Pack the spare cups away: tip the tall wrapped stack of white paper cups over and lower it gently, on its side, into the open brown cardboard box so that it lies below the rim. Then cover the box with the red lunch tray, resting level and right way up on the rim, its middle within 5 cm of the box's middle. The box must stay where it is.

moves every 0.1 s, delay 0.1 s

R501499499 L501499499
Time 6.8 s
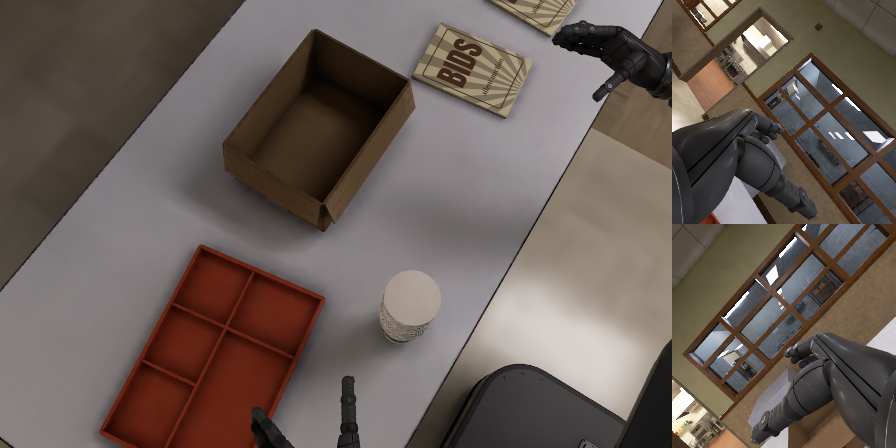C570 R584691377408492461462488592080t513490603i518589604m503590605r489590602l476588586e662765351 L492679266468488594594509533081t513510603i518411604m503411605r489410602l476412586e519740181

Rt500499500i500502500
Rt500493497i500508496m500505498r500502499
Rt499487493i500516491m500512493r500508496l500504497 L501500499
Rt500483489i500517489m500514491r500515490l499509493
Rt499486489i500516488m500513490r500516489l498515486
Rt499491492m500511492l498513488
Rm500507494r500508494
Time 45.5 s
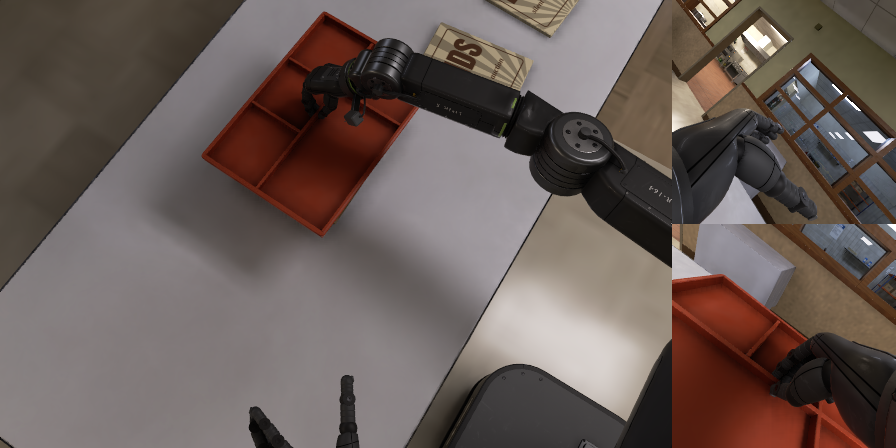C570 R494755396488599491416495554004t513531605i520548606m505547606r491536547l482535543e585713353 L491677266468488594594509533081t513510603i518411604m503411605r489410602l476412586e519738181

R502495499t500499500i499502500m500502500
R502490499t500494499i500505499m500505499r500499501l500500501
R503482499t500488499i500511500m500510499r500498503
R507471497502500503500t500484499i501515500m500514499r500499505l501498504
R514462495504499506500t500485500i500516500m500515500l500499503
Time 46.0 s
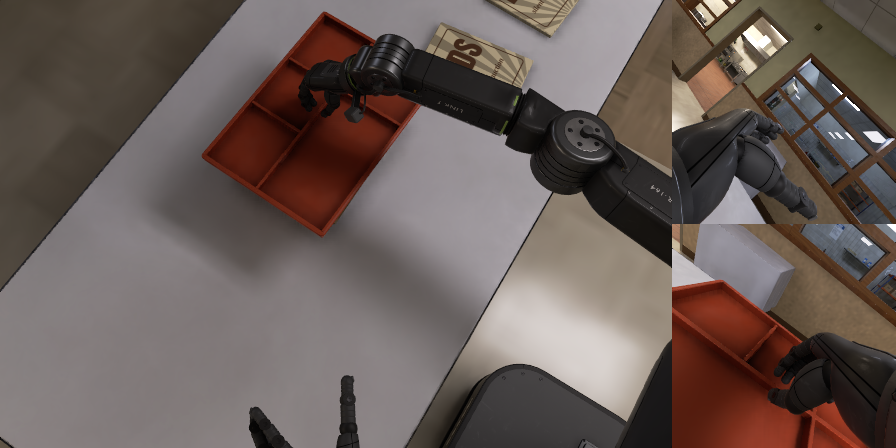C570 R494751396488599491416495554019t513523604i519556605m505555605r491534549l481535544e585711353 L491677265468488594594509533081t513510603i518411604m503411605r489410602l476412586e519738181

R523456491506499510500i500509500r500500502l501499505
R529455488506498513500i500504500r500500502
R528459488506498513500l501499502
R524467489505498511500r500500502l500500501
R515479492503499507500r500500502l500500501
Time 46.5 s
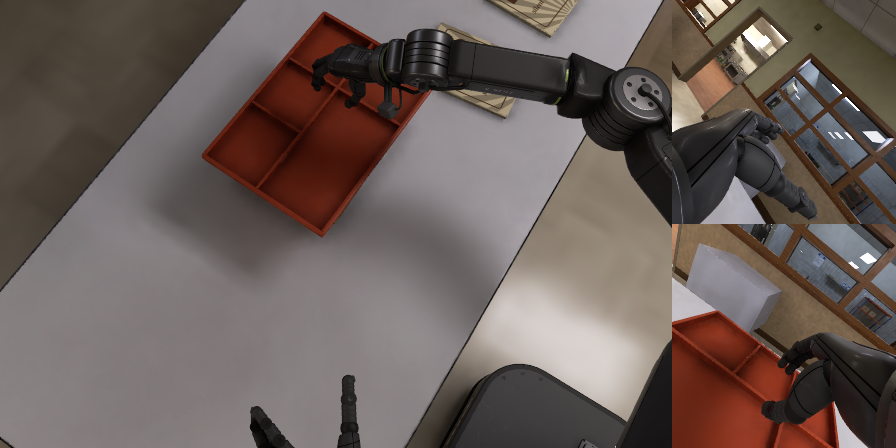C570 R502734392474596500417477551043t513511604i520568605m505567605r491534553l482533549e605707368 L492677266468488594594509533081t513510603i518411604m503411605r489410602l476412586e519738180

R508489495l500500501
hold
hold
hold
hold
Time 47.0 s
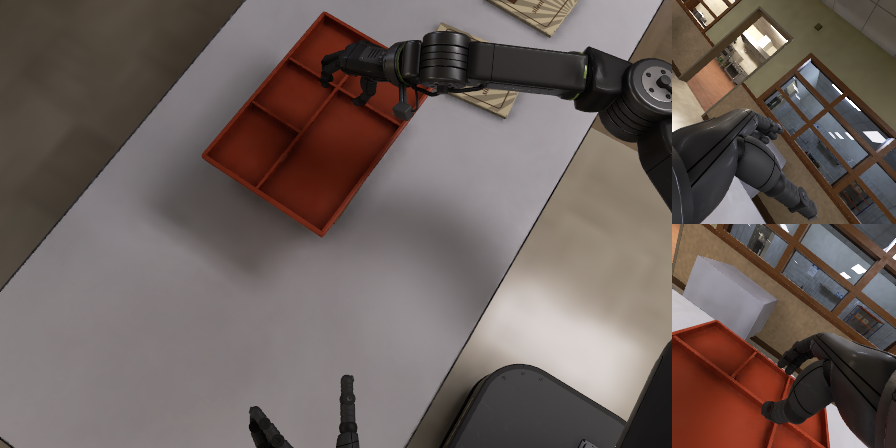C570 R504730391469595501418473551044t513511604i520568605m505567605r491534555l482533550e611706370 L491677266468488594594509533081t513510603i518411604m503411605r489410602l476412586e519738181

hold
hold
hold
hold
hold
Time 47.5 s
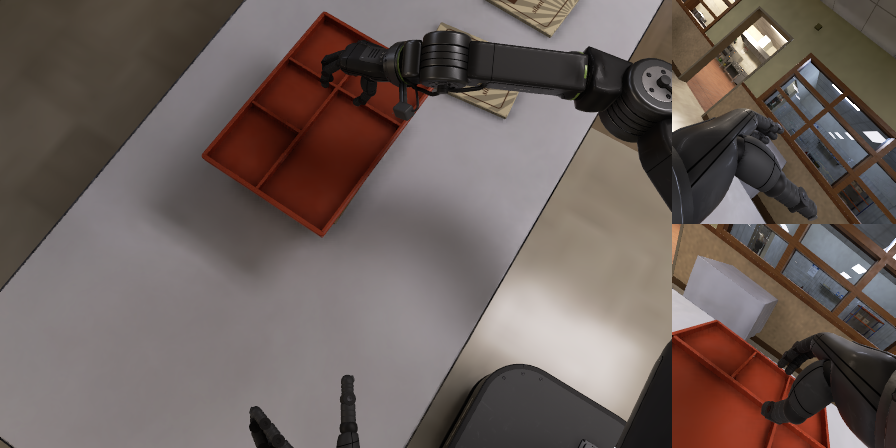C570 R504730391469595501418473551044t513511604i520568605m505567605r491534555l482533550e611706370 L492677266468488594594509533081t513510603i518411604m503411605r489410602l476412586e519738181

done
